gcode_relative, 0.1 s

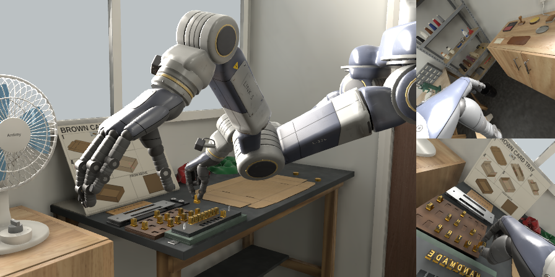R 543 -188 77, 1 0 -100, 85 -53 0, 0, tips 15 35 124, 16 56 125, 6 44 66, -10 40 58, -21 40 53. L 522 456 264, 0 0 -100, -77 -64 0, 96, tips 15 12 123, 21 -106 124, 4 -106 125, -13 -107 122, -28 -104 102. Base. Camera 337 976 406, 15 -98 -13, -99 -15 1

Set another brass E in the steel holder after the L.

T1 G91 G1 X-15.6 Y9.6 Z0.1 A0.0 B0.0 C0.0 S0.0
T1 M100 (middle) 0.0 0.1 -1.3
